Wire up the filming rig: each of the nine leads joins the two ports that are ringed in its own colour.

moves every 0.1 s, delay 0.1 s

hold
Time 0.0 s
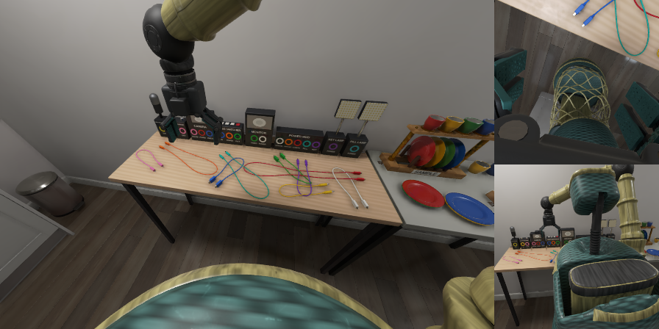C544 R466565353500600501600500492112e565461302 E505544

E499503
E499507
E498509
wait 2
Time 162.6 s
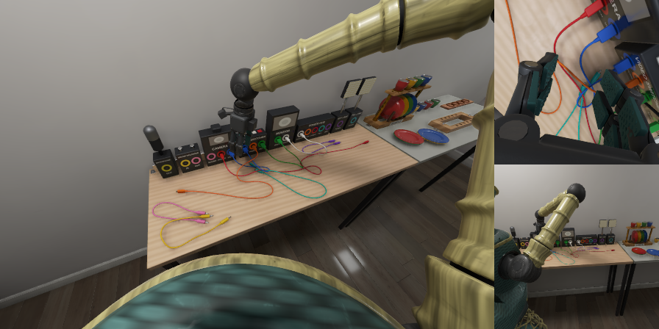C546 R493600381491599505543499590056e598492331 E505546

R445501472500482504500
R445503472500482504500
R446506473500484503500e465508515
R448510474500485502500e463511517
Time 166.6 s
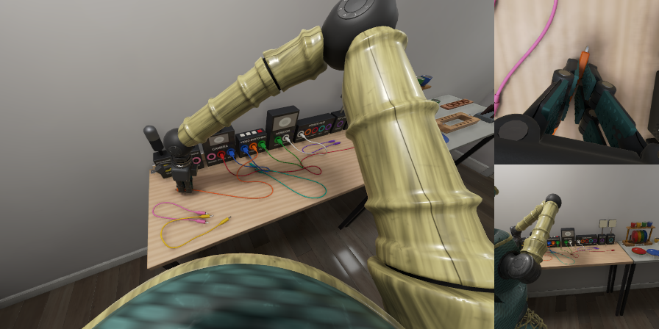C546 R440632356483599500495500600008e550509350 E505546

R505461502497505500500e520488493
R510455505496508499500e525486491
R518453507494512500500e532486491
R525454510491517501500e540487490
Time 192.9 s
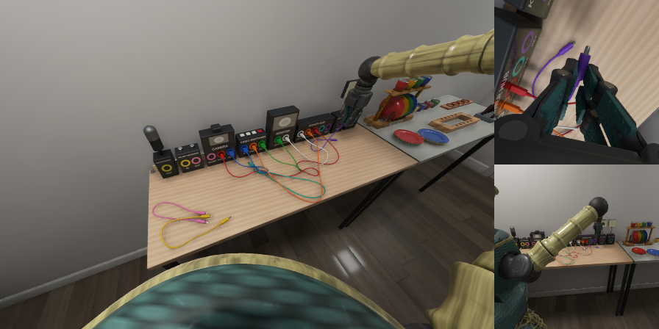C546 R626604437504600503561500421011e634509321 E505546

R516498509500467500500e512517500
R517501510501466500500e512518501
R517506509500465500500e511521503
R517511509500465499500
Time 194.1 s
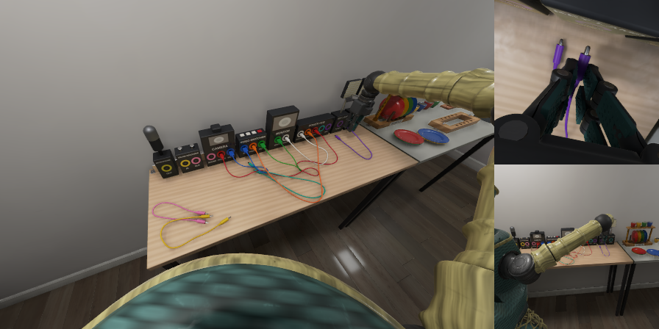C546 R641621449499600504594500534011e641535329 E505546

R497502506
R497500504
R498500502501500500500
hold
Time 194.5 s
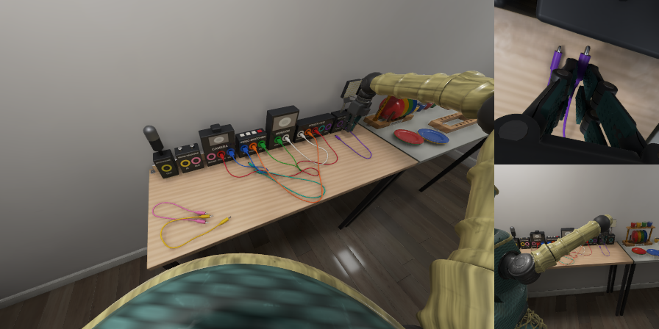C546 R640623451499600504593500537011e639537332 E505546

R499499500
hold
hold
hold
hold
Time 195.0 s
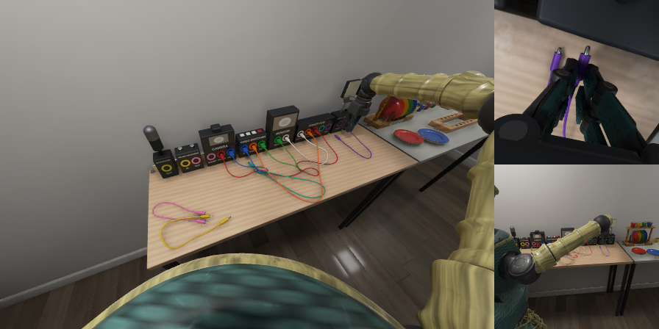C546 R640623452499600505593499537011e639537332 E505546

R500499500
R500499500500499500500
R499499501
R499499502
R498499503
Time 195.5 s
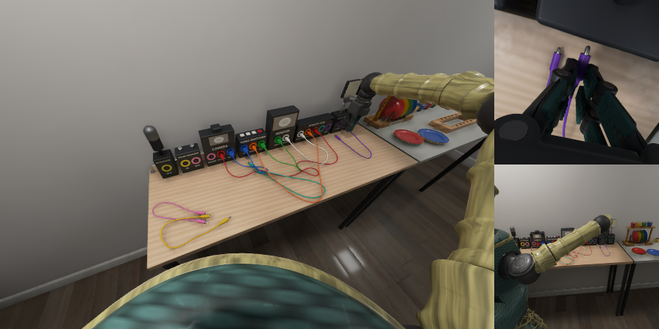C546 R640623452498600505593500538011e639537332 E505546

R498499504
R498499505
R497499505
R496499506
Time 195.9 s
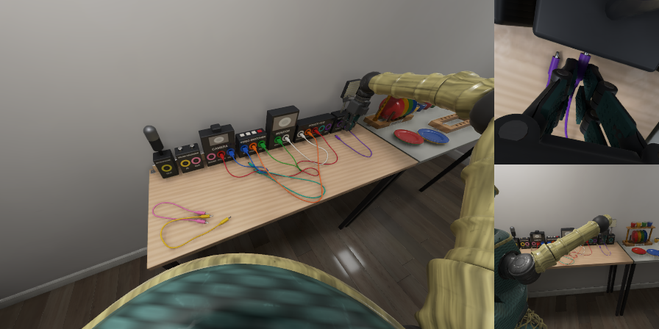C546 R639623454498600505593500538011e637538334 E505546

R496499506
R496499507501500500500
R496499507
R497499507
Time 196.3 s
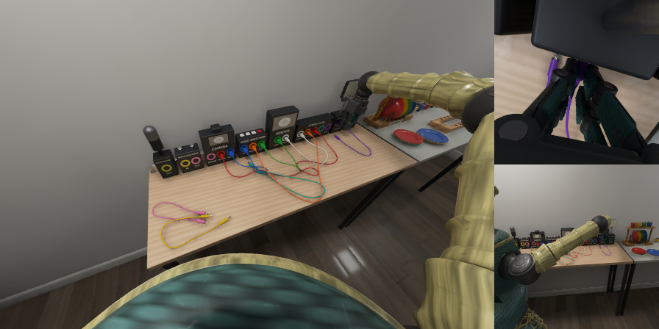C545 R638623456499600504592500538011e635539336 E505546

R497499506
hold
R498499505
R498499504
R498499503
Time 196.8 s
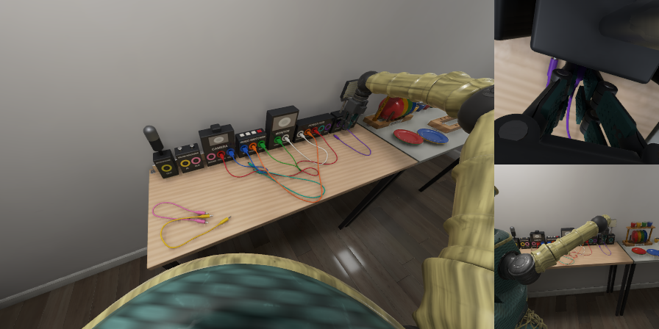C545 R638623456499600504592500538011e634539337 E505546

R498499502
R498499501
R498499501
R498499501
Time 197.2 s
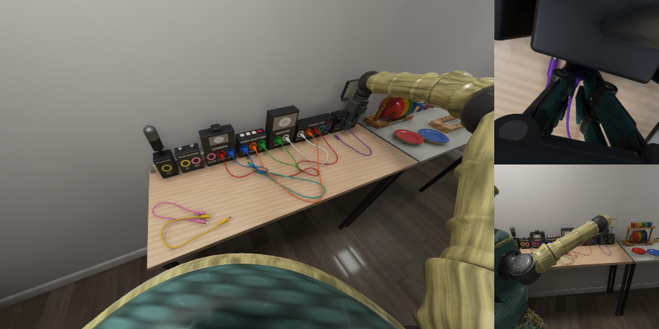C546 R639623456499600504593499538011e635539336 E505546

R499499500
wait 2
R499499501
R499499502
R498499503
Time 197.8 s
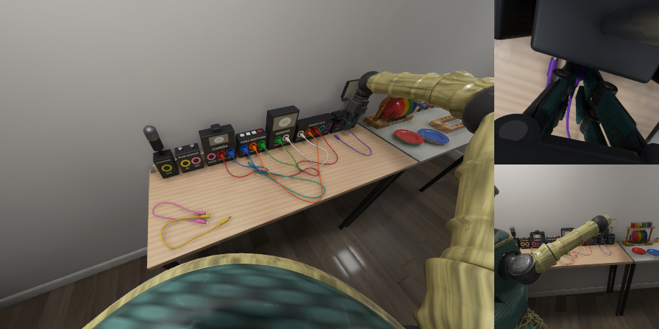C546 R639623456499600505592500538011e635539336 E505546

R498499504
R497499505
R497499506
R497499507
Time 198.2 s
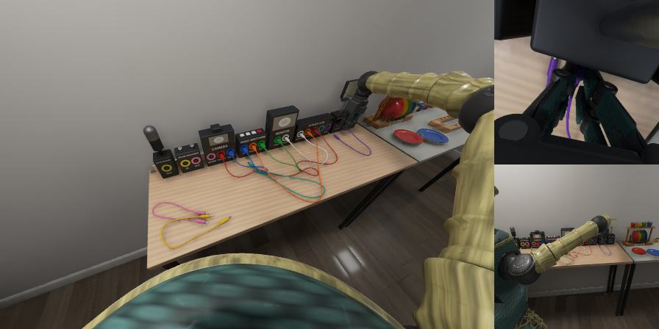C545 R638623456499600504592500538011e635539337 E505546

hold
R497499506
R498499505
R498499503
R498499502
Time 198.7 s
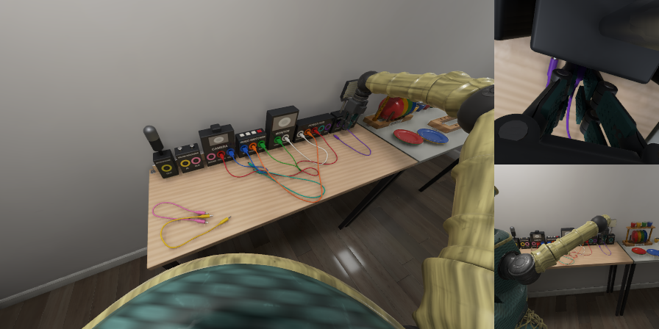C545 R638623456499600504592500538011e634539337 E505546

R498499502
R498499501
R498499501
R499499500
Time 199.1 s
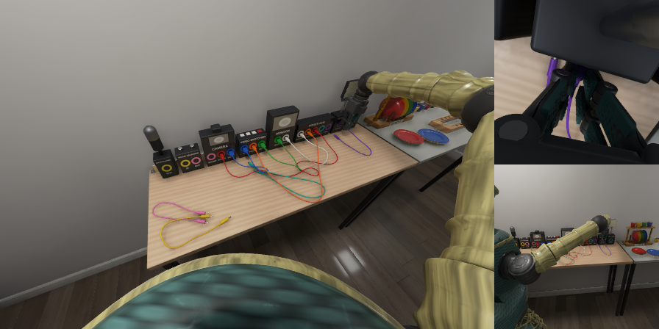C546 R639623456499600504593499538011e635538336 E505546

hold
hold
R499499500501500500515
hold
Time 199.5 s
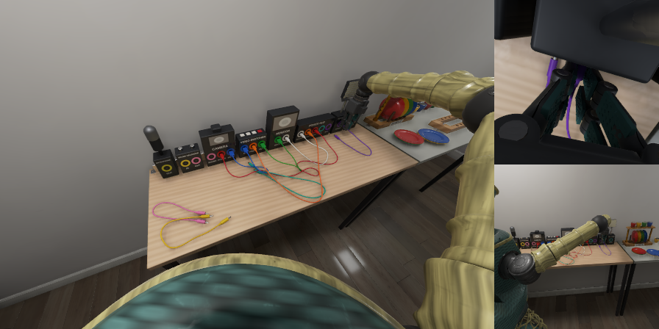C546 R639623456499600505593499538011e635538336 E505546

hold
hold
hold
R500499500
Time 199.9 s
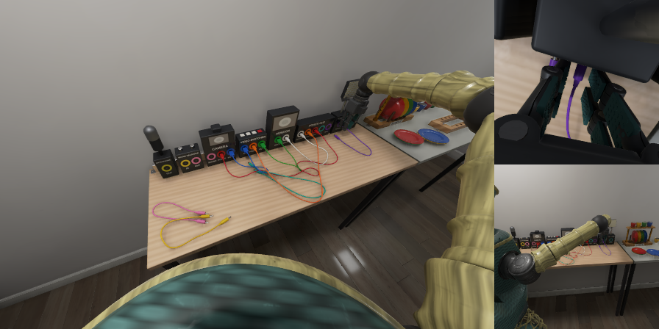C546 R639623456499600506593499538026e636538335 E505546

R499497499
R499495499
R499492498
R499489497
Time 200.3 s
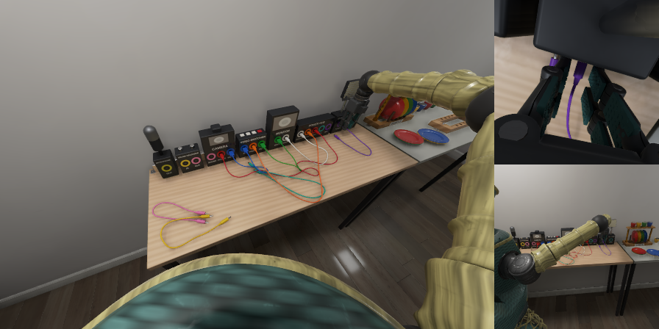C546 R639621455499600506593499538026e636538335 E505546

R498486495499501500510e504496495
R497485493e505494493
R495486490499501500520
R493487488499502500500
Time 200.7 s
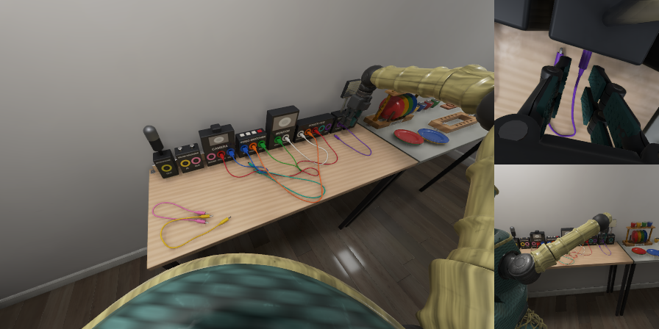C546 R638616453499600505593499537026e637535333 E505546

R492489487499503500530
R491493487499503499500
R491495489499503499500
R492497491499502500500
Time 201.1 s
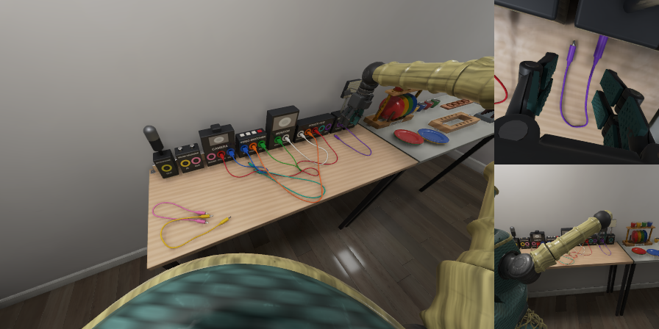C546 R634612447500600504594499533056e640529328 E505546

R494498493499502500500
R497499496
R498499498
hold
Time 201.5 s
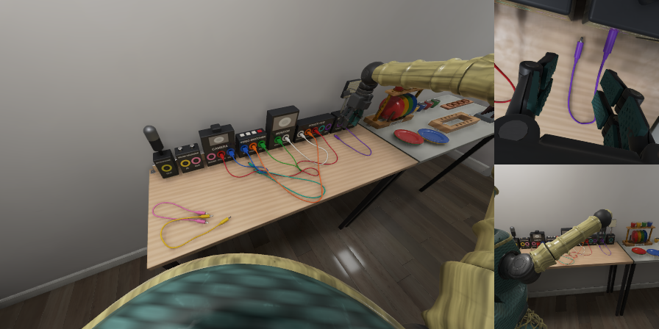C546 R633611445500600503595499530056e640527326 E505546

hold
hold
R499500500500499500461
hold
R500502500499498500500
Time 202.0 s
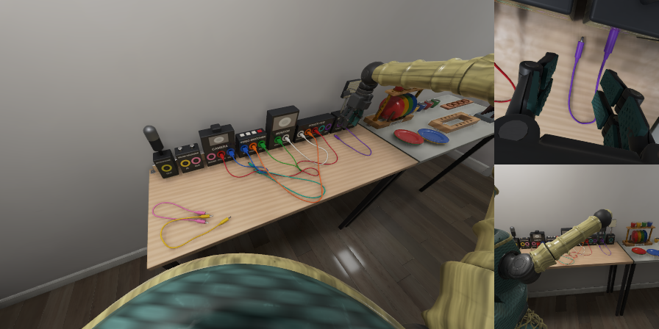C546 R633611445500600503595499531055e640527326 E505546

R500506500499498500500
R499512500500498500500
R499518500500498500500
R500524500
